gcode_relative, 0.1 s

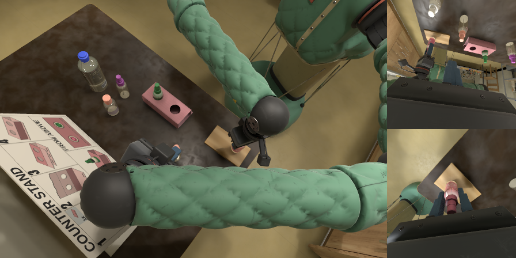R 640 311 76, 0 0 -100, 99 -13 0, 32. L 856 283 231, -59 -26 -77, 41 -91 0, 0. Camera 922 398 731, -24 -27 -93, -88 46 9

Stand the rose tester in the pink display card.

T1 G91 G1 X9.7 Y-17.7 Z6.8 A0.4 B-0.2 C-4.5 S25.9
T2 G91 G1 X0.0 Y0.0 Z-0.1
